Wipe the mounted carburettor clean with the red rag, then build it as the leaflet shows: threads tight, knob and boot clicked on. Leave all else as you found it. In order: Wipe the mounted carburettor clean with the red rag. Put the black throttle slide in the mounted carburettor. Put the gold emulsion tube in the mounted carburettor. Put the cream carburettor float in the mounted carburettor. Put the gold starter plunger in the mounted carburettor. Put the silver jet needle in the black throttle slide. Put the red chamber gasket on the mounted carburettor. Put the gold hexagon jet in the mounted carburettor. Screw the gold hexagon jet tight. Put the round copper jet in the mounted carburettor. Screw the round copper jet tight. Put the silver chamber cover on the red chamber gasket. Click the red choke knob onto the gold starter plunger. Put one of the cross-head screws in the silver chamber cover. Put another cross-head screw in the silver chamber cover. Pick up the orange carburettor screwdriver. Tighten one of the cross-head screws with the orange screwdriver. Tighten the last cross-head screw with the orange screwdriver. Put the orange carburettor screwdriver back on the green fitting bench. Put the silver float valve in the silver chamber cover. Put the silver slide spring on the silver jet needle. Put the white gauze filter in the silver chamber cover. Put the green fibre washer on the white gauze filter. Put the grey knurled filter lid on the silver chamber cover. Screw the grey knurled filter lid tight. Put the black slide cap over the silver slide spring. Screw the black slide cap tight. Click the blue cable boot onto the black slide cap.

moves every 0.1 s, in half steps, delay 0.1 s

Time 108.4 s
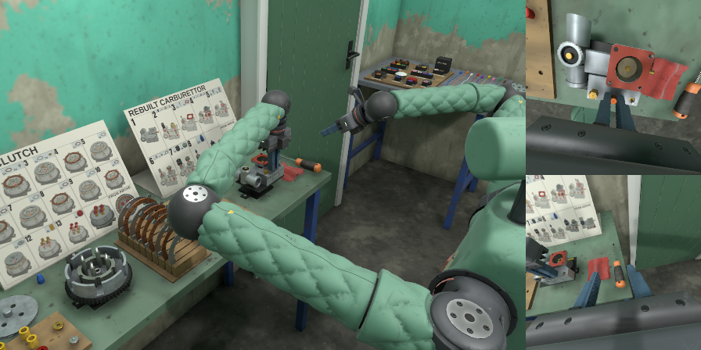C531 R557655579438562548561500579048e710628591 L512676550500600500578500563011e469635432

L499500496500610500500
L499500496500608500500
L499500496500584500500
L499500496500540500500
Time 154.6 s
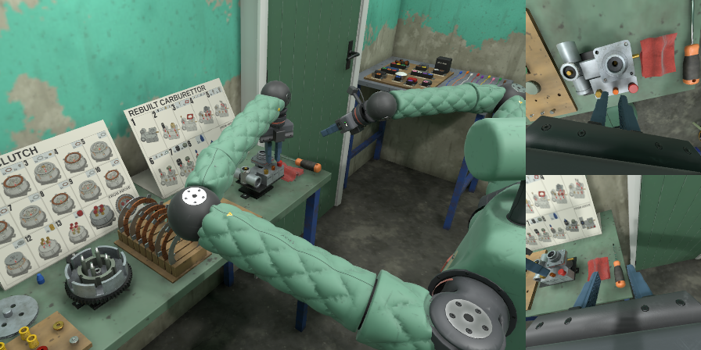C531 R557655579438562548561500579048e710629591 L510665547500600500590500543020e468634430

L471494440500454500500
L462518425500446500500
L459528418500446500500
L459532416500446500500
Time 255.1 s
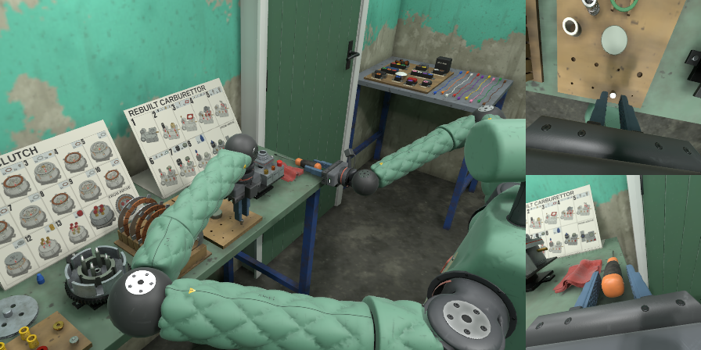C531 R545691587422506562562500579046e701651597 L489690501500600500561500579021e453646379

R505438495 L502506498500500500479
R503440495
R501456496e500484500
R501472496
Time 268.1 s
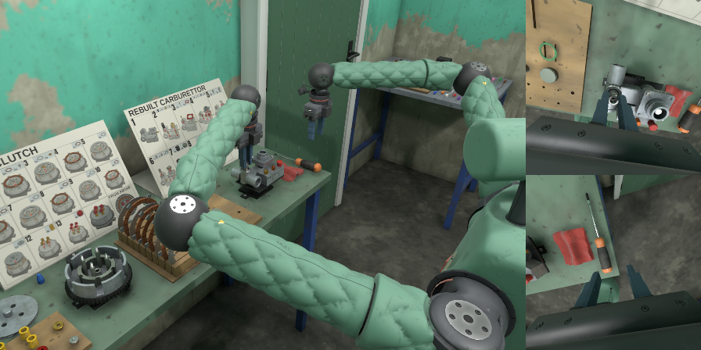C531 R549667593500600500562500579046e676612594 L490670545500600500561500579017e465634422

hold
L500496498
hold
hold
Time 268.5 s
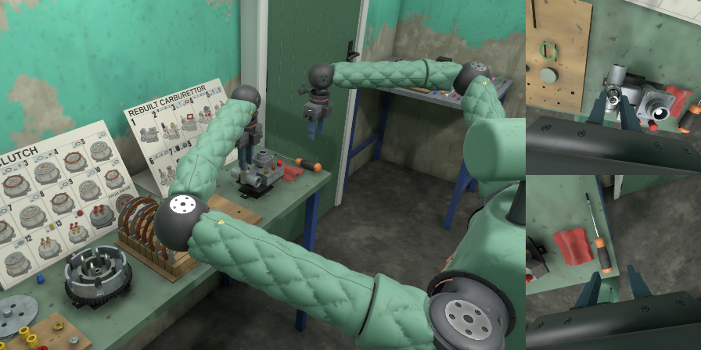C531 R549667593500600500562500579046e676612594 L490670545500600500561500579024e465634422

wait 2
L502486498
L499472496
L493458485
L485456470
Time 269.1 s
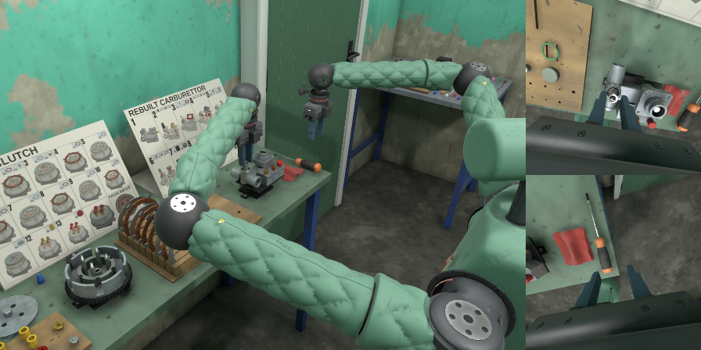C531 R549667593500600500562500579046e676612594 L490667545500600500561500579024e465632421

L469482449e485498462
L453514429500500500506
L448530422
L450534422
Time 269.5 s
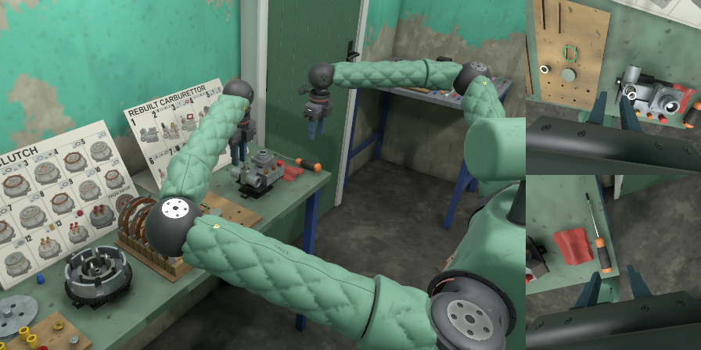C531 R549667592500600500562500579046e676612594 L482666533500600500561500579024e460633408

L452532421
L452532423
L450532422
L450534422e486526431
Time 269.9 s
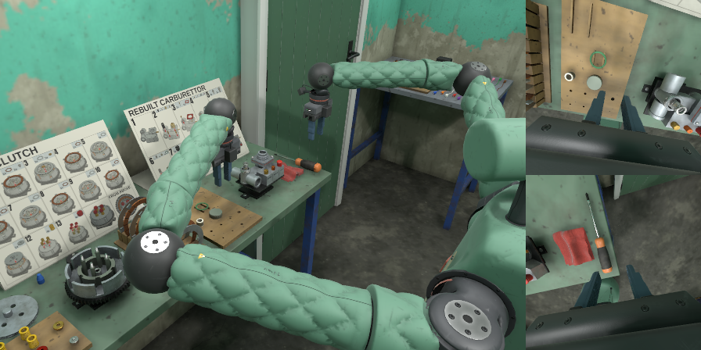C531 R549667593500600500562500579046e676612595 L471674517500600500561500579030e455639390

L450532422e489520429
L452532425
L464530443
L478526467
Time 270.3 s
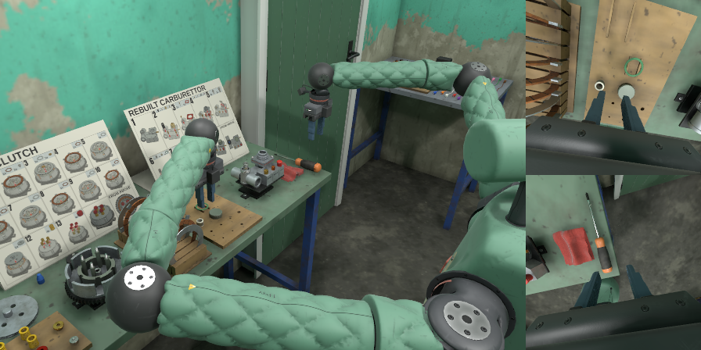C531 R549667593500600500562500579046e676613595 L461681501500600500561500579030e453643374

L491516485
hold
hold
hold
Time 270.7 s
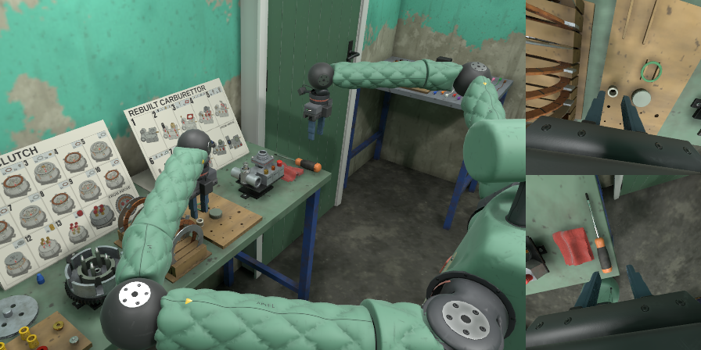C531 R549667593500600500562500579046e676613595 L459684498500600500561500579030e453644373

L499510496
L499524496
L501528496
L502522498
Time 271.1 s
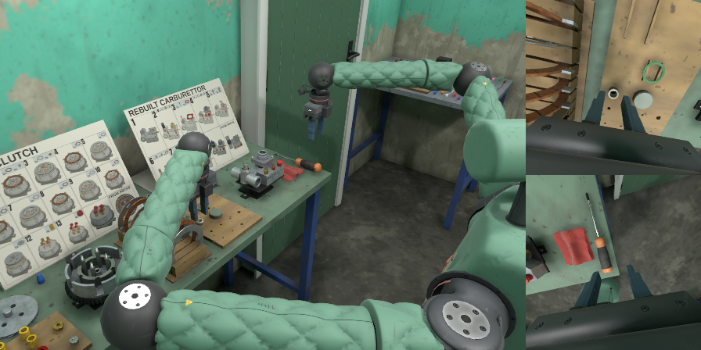C531 R549667593500600500562500579046e676613595 L459688498500600500561500579030e453646372

L502512498
hold
hold
L500496498500500500484
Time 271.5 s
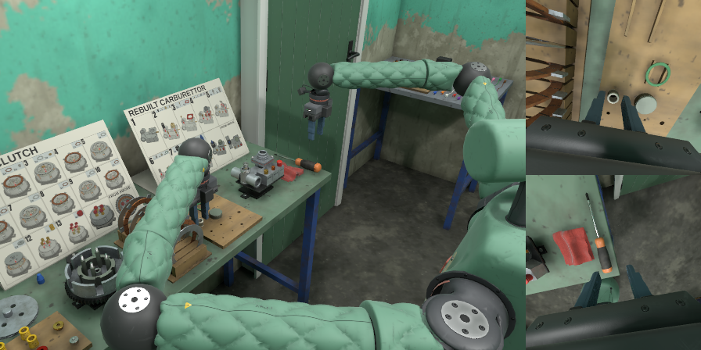C531 R549667593500600500562500579046e676613595 L459690498500600500561500579030e453647372

hold
hold
hold
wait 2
L499490496500500500490
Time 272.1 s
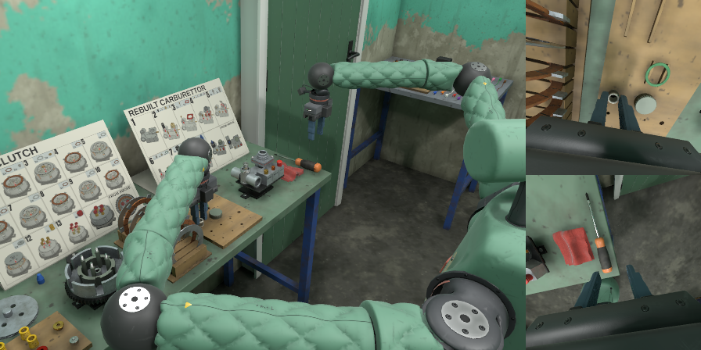C531 R549667593500600500562500579046e676613595 L459690498500600500561500579020e453647372

L502480498
L505462503
L513446514
L531444537
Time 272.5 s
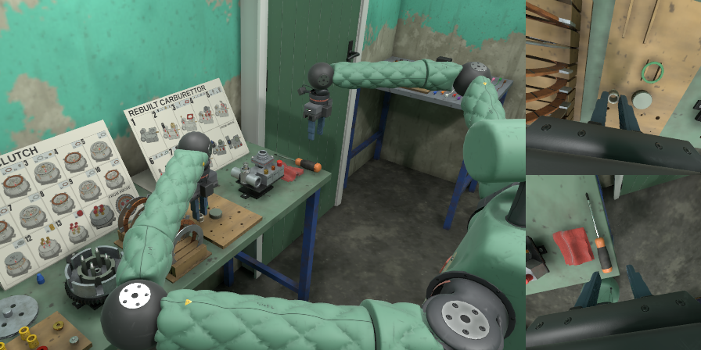C531 R549667593500600500562500579046e676613595 L460683500500600500561500579020e453644374

L548450563e508476580
L554458574e512476589
L556462575e514482593
L558462575e518482592
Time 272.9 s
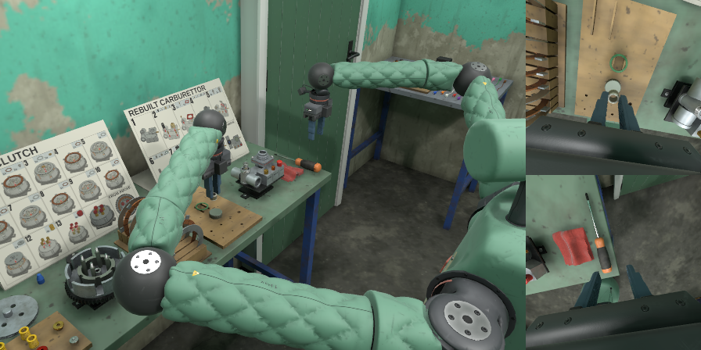C531 R549667593500600500562500579046e676612595 L471674515500600499561500579020e456638391

L558460575
L558462573
L556462573
L556462575
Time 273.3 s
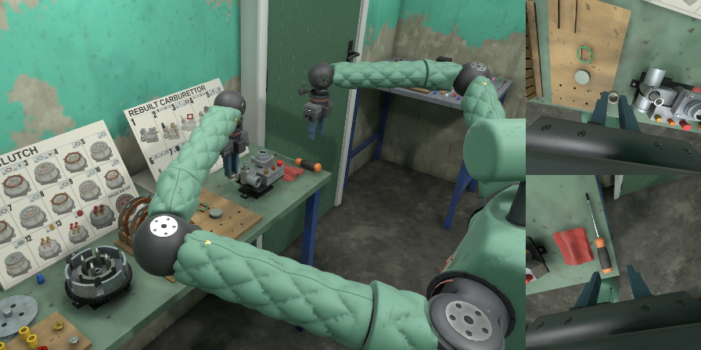C531 R549667593500600500562500579046e676612594 L483666532500600499561500579020e461632410

L556462575
L556462575
L558462575
L556466573e548482585
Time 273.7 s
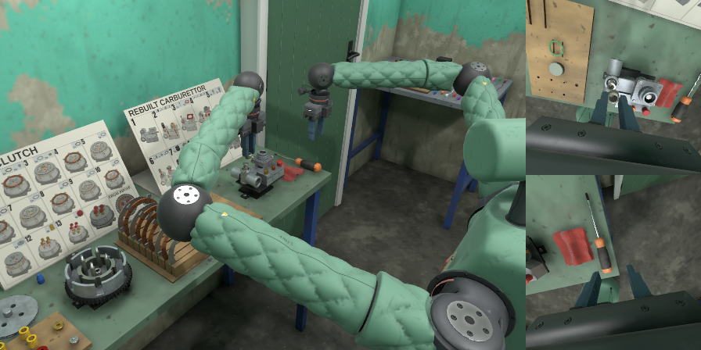C531 R549667593500600500562500579046e676612594 L495659549500600499561500579020e469628428

L553474570e549486583
L536502544e532504557
L518526519
L503522504
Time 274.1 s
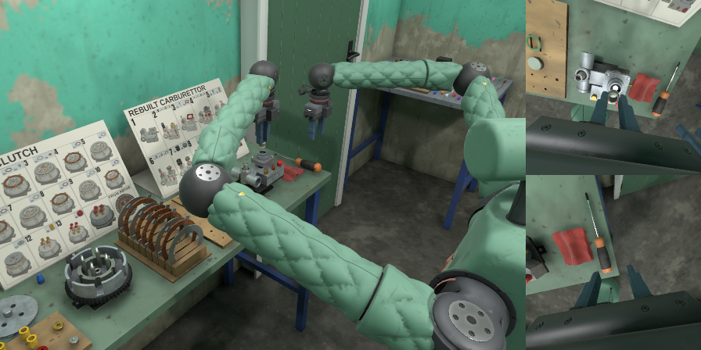C531 R549667593500600500562500579046e676612594 L503659561500600499561500579020e475626439

L500506498
hold
hold
hold
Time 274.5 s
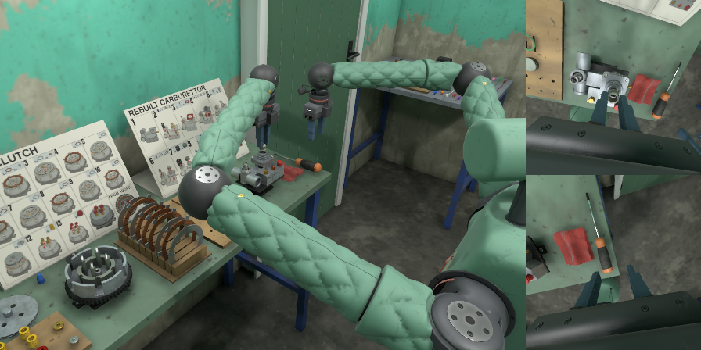C531 R549667593500600500562500579046e676612594 L503660561500600500561500579020e475626439

hold
L499500496
L499506496
L502508498
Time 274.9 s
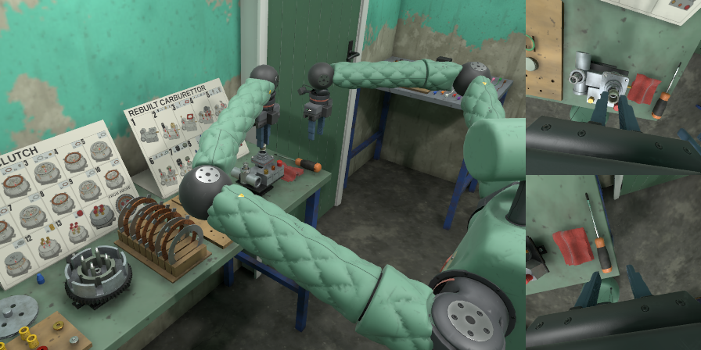C531 R549667593500600500562500579046e676612594 L503661561500600500561500579020e475627439

L502508498
L502508498
L499508496
L499508496
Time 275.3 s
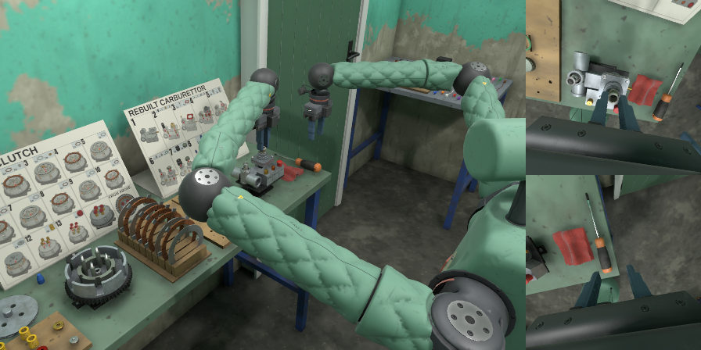C531 R549667593500600500562500579046e676612594 L503663561500600500561500579020e474628439

L499508496
L502508498
L502508498
hold
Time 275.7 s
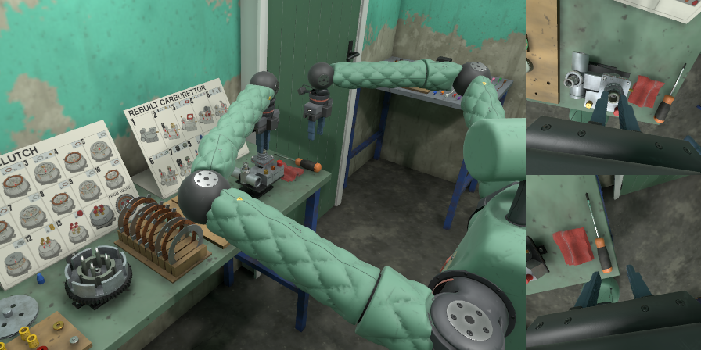C531 R549667593500600500562500579046e676612594 L503666561500600500561500579020e474629439

L499500496
hold
hold
L502498498500500500510
L502498498500500500508
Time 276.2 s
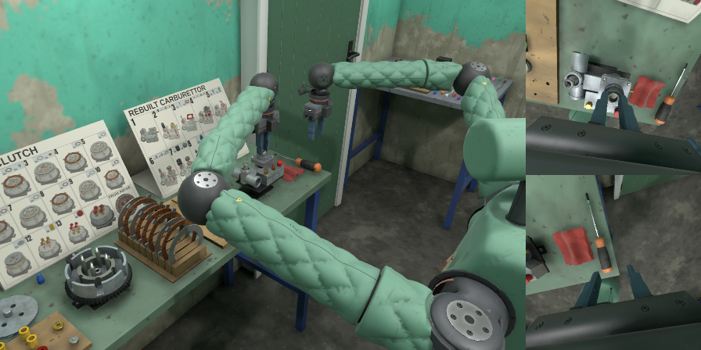C531 R549667593500600500562500579046e676612594 L503666561500600500561500579020e474630439

hold
hold
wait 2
L499484496
L499470496
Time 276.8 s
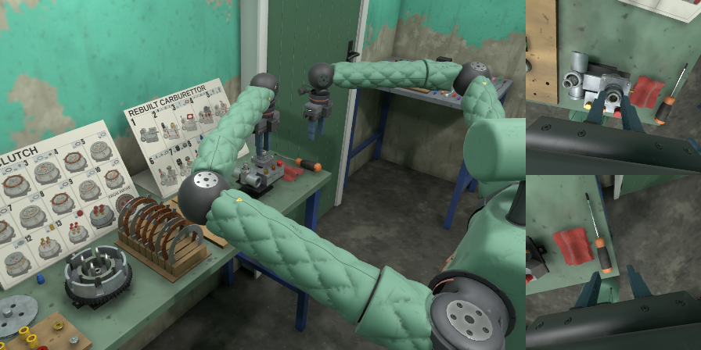C531 R549667593500600500562500579046e676612594 L503666561500600500561500579028e474629439

L494452491
L484448480
L460472460
L441502441502500500522
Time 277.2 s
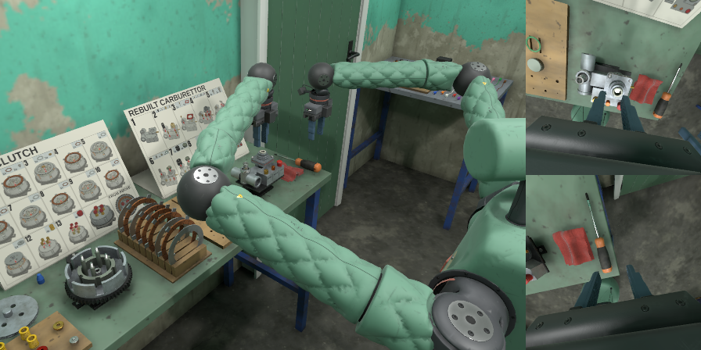C531 R549667593500600500562500579046e676612594 L499657557500600500561500579028e473626434

L430526435
L430532435
L434534437
L436534436
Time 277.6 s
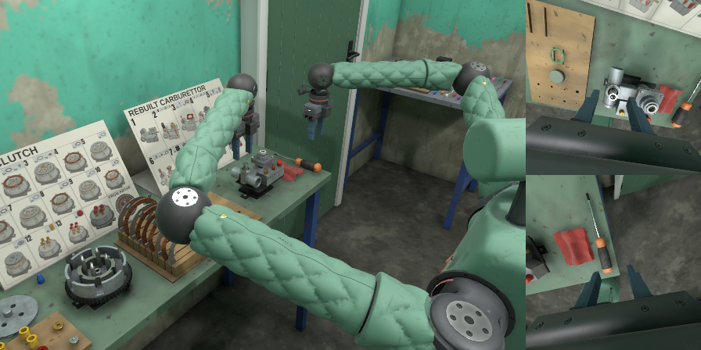C531 R549667593500600500562500579046e676612594 L484664543500600501561499579050e464631419

L434534437e474528446
L432532437e478522443
L432534435
L434538435
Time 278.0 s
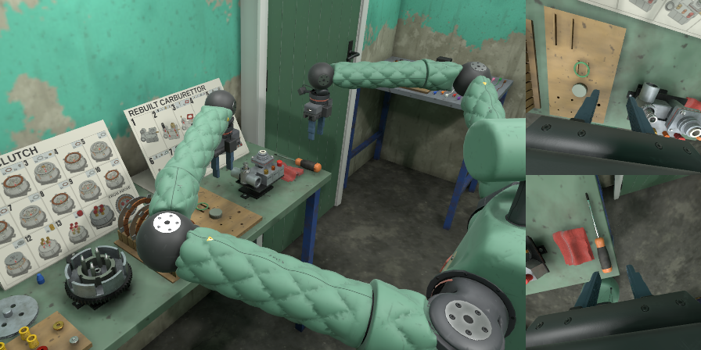C531 R549667593500600500562500579046e676613594 L469672530500600501561499579050e459636404

L436542438
L446548449
L466546467
L485542482
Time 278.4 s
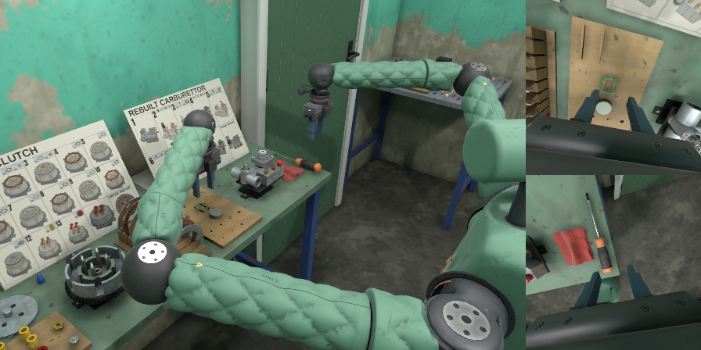C531 R549667593500600500562500579046e676613594 L458683519500600501561499579050e455642393

L497524494
hold
hold
hold
L502510498
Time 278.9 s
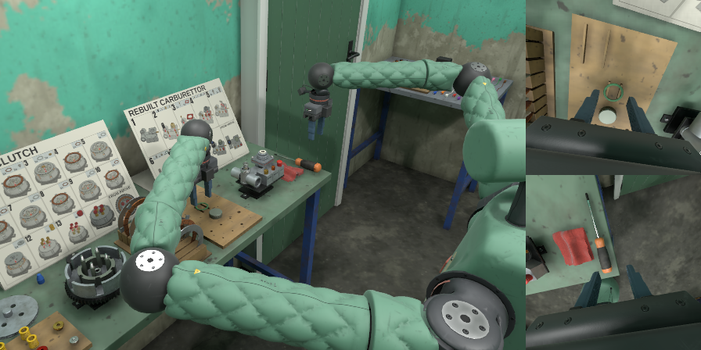C531 R549667593500600500562500579046e676613594 L457686519500600500561499579050e455644392

L502524498
L502528498
L500520498
L502510498
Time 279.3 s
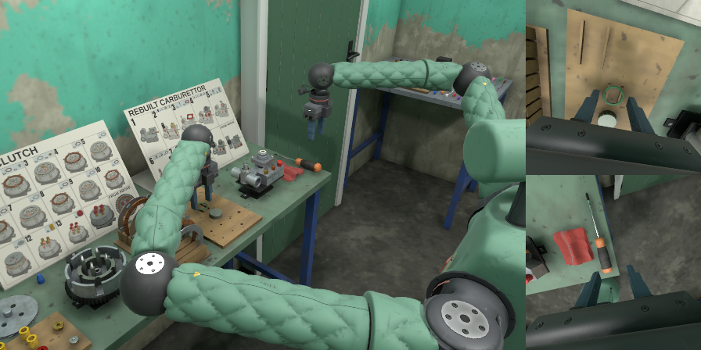C531 R549667593500600500562500579046e676613594 L457692519500600500561500579050e455647392

hold
hold
L500496498500498500488
hold
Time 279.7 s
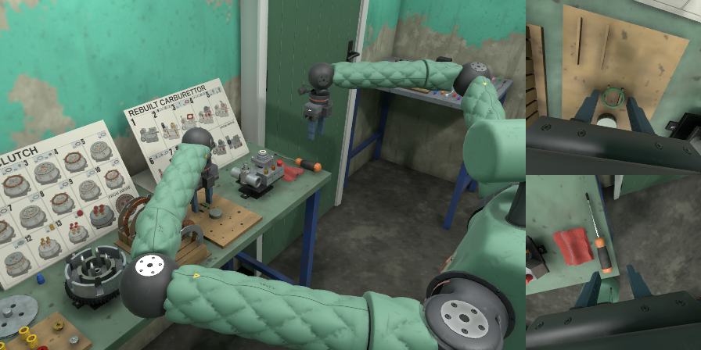C531 R549667593500600500562500579046e676613594 L458693519500600500561500579050e455647392

hold
hold
L501498496500500502496
hold
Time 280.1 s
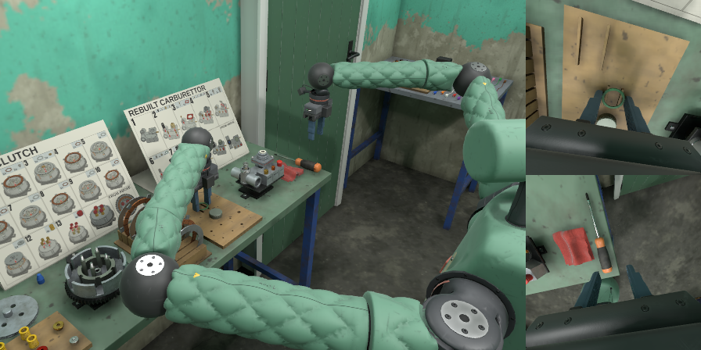C531 R549667593500600500562500579046e676613594 L457693519500600500560500580040e455647392

hold
hold
L500490498
L500478498
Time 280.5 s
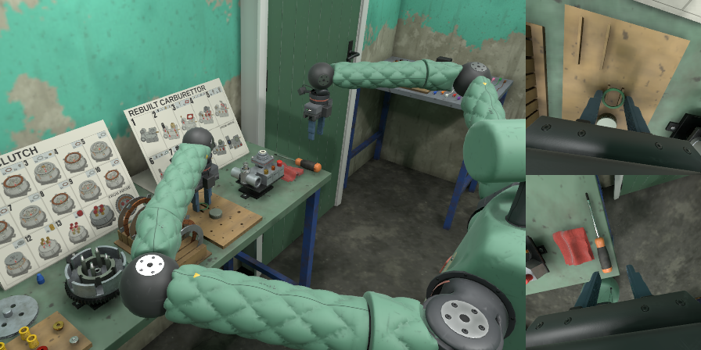C531 R549667593500600500562500579046e676613594 L457692519499600500560500580040e455647392

L504458501
L511440506
L528428521e511466539
L545428539
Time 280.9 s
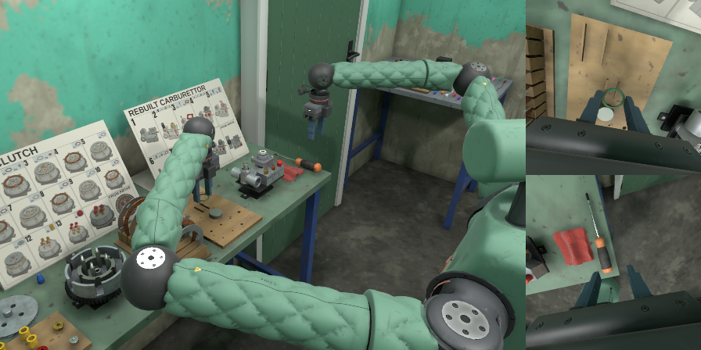C531 R549667593500600500562500579046e676613594 L460681521500600500560500580040e456641395

L562438554
L569452559
L572456562
L574458562
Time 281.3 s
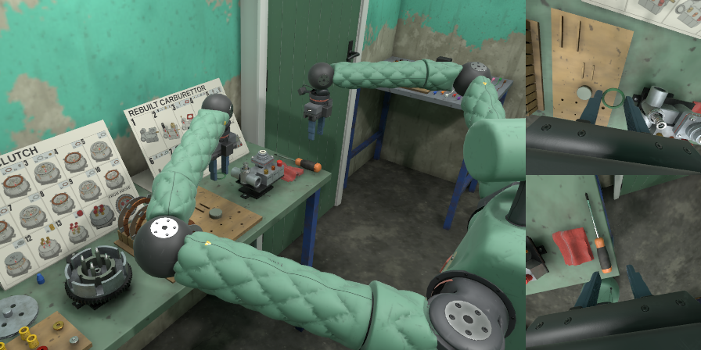C531 R549667593500600500562500579046e676612595 L474670534499600500560500580040e460634410

L572458560
L572458560
L572458562e541478582
L574462562e546476585
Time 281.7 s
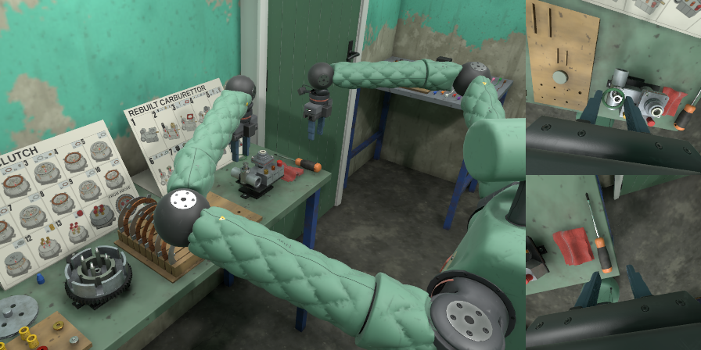C531 R549667593500600500562500579046e676612594 L490661549500600500560500580040e468628426

L569476559
L565496556
L540522533
L514536512
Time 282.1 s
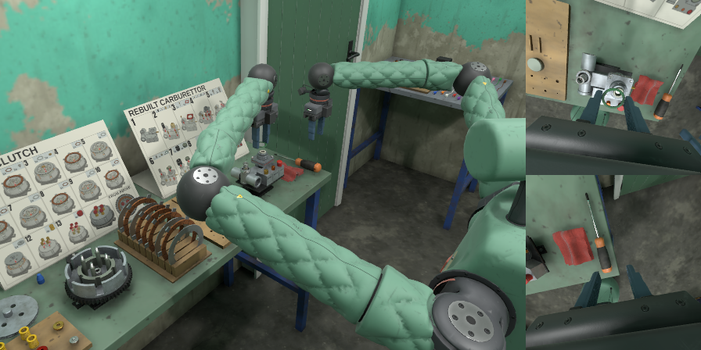C531 R549667593500600500562500579046e676612594 L503661560499600500560501580040e475627438

L502526500
hold
hold
hold
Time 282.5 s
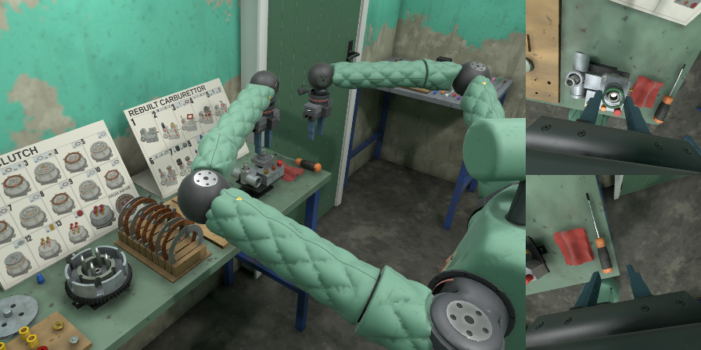C531 R549667593500600500562500579046e676612594 L503664561499600500560500580040e474629439

L502498498
L500504498
L498508498
L499508496
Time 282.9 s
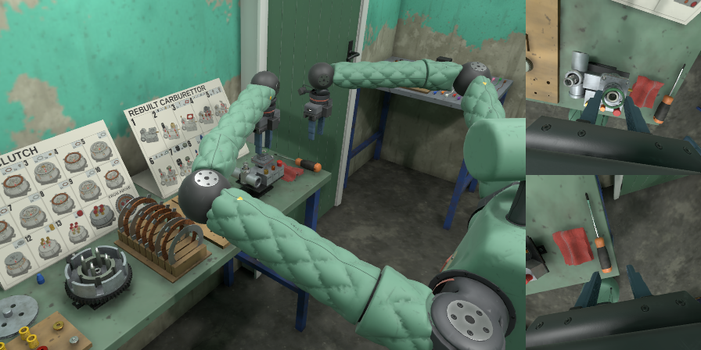C531 R549667593500600500562500579046e676612594 L503666561499600500560500580040e474629439

L501508496
L502508498
L500508498
hold
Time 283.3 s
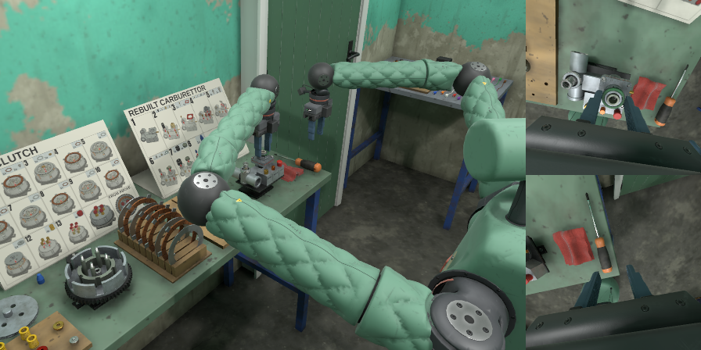C531 R549667593500600500562500579046e676612594 L503668561499600500560500580040e474631439

hold
L502496498
hold
L502498498500502500510
L501498496500502500507
hold
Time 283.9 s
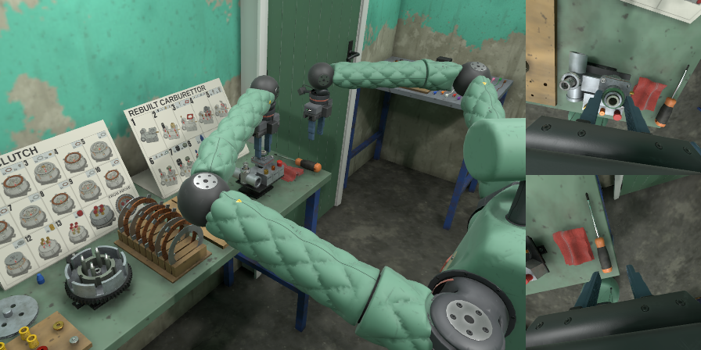C531 R549667593500600500562500579046e676612594 L503668561499600500561500579049e474631439

hold
L500496498
hold
hold
L502484498
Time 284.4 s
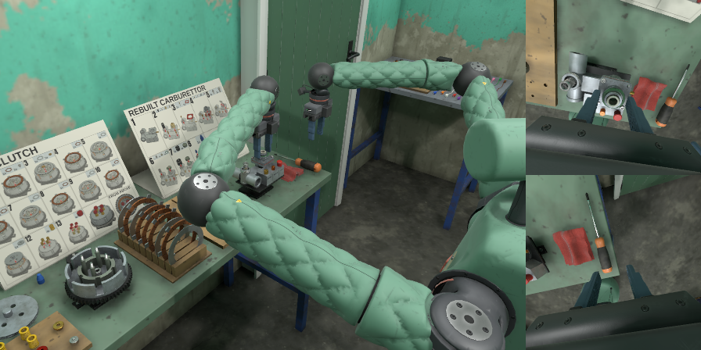C531 R549667593500600500562500579046e676612594 L503668561499600500561500579047e474631439

L499470496
L494452487
L488444476500494500500
L480458465500472500500
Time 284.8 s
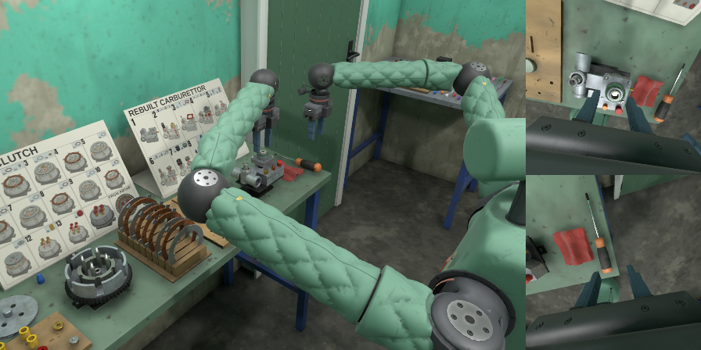C531 R549667593500600500562500579046e676612594 L502660559499600500560500580047e474627437

L474484458500444500500
L464508447500420498500
L461520440502406498500e473504450
L453528429500398500500
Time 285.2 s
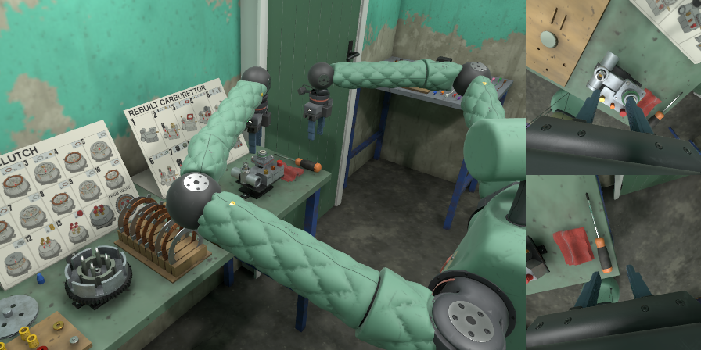C531 R549667593500600500562500579046e676612594 L494661548500600500508500600047e468625425

L452526425500400500500
L450530422500396500500
L447530420500396500500
L447530420500396500500
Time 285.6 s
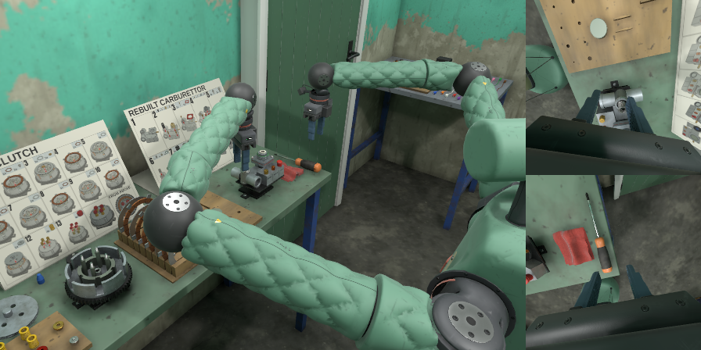C531 R549667593500600500562500579046e676612594 L484668532500600500436500577047e461626407

L450528424500398500500e480508430
L453526429500398500500e485504436
L458524436500402500500e488506443
L466530447500422500500
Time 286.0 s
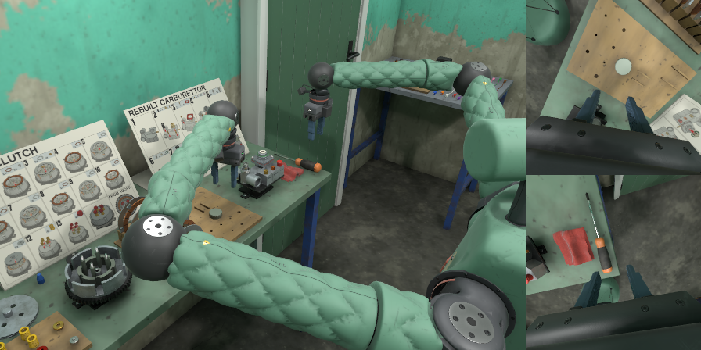C531 R549667593500600500562500579046e676612594 L473674517500600500401500512047e458627391

L472538456500446500500
L482546469500472498500
L491544483
L497526494
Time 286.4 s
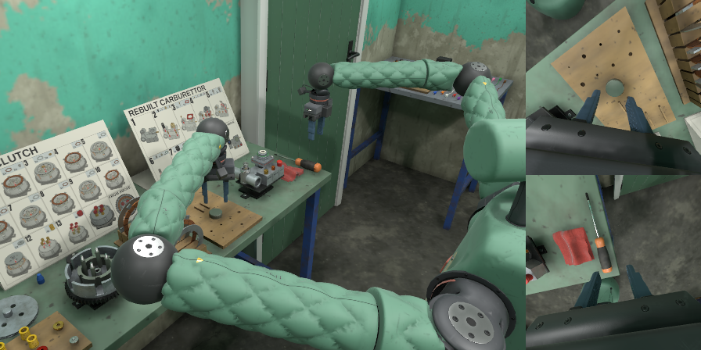C531 R549667593500600500562500579046e676612595 L469684510500600500401500487047e456631384

hold
hold
L501496496
L501500496
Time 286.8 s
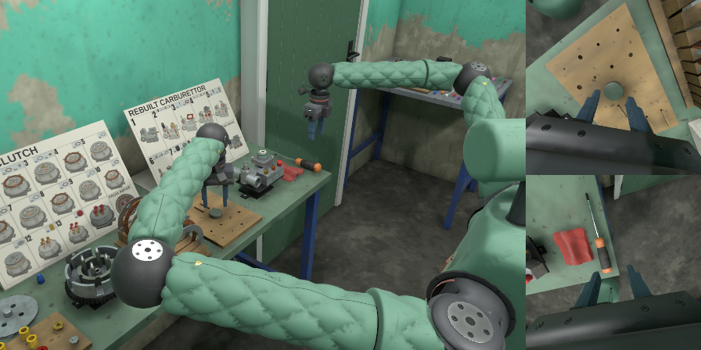C531 R549667593500600500562500579046e676612595 L469685510500600500401500487047e456632384

L499516496
L499530496
L499536496
L502530498
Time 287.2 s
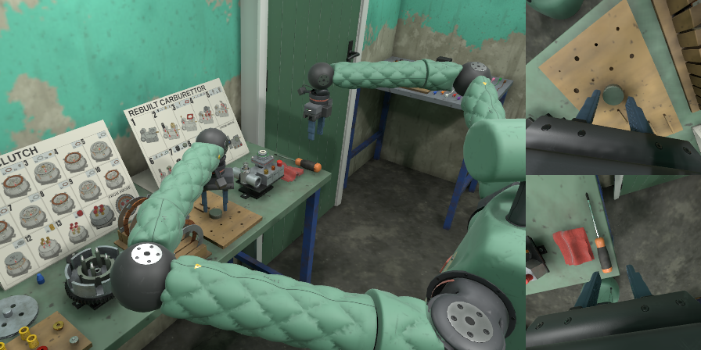C531 R549667593500600500562500579046e676612595 L469691510500600500401500487047e455635384

L502516498
hold
hold
L502496498500500502460
L500498498500500502460
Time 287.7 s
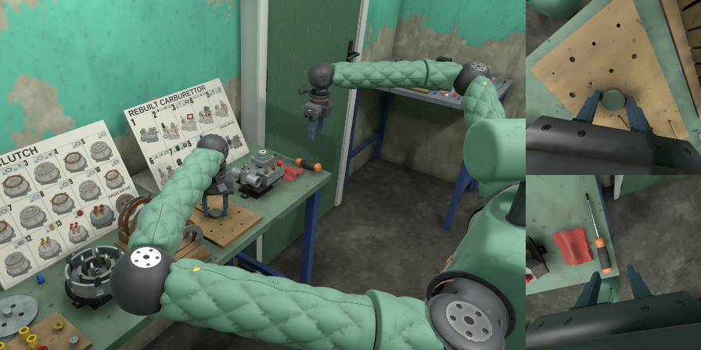C531 R549667593500600500562500579046e676612595 L469693510500600500401500487047e455636384

L500498498500500500460
L500498498500500500460
hold
hold
hold
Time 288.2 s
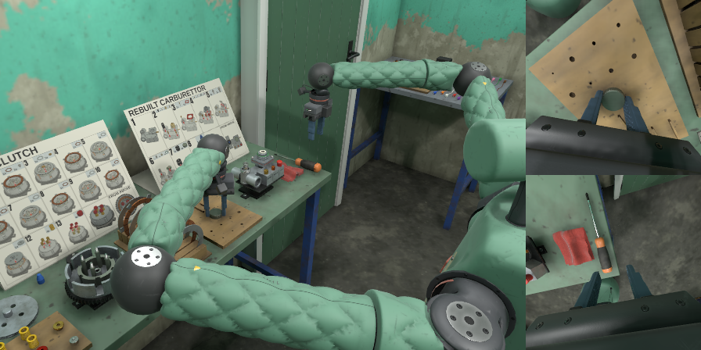C531 R549667593500600500562500579046e676612595 L469693510500600500401500487037e455636384

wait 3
L501490496
L502478498
L504456501e505482515
L508438509500498500500e508470523
L521430527500486500500
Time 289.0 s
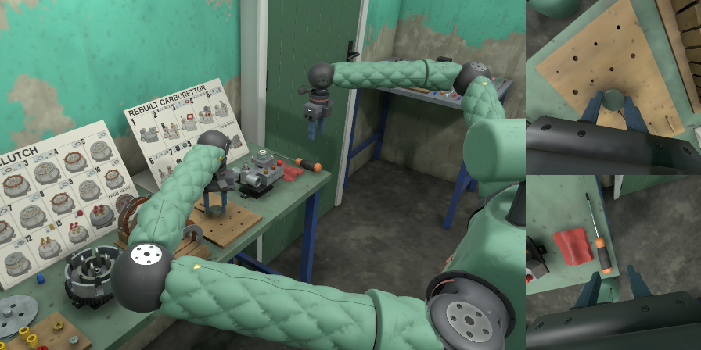C531 R549667593500600500562500579046e676612595 L469687511500600500401500487037e456631385

L534434545500472500500
L543442561500456500500
L549452571500444500500
L554454576502442500500
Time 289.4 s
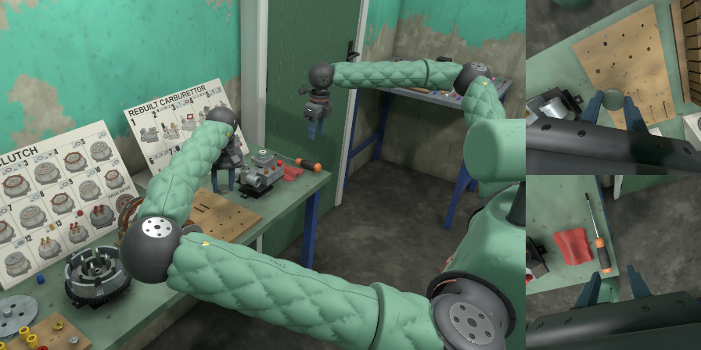C531 R549667593500600500562500579046e676612595 L477674522500600500407500462037e460623399

L557450579502444500500
L559452579500446500500e541466596
L559452581500444500500e548462597
L559450581502444500500
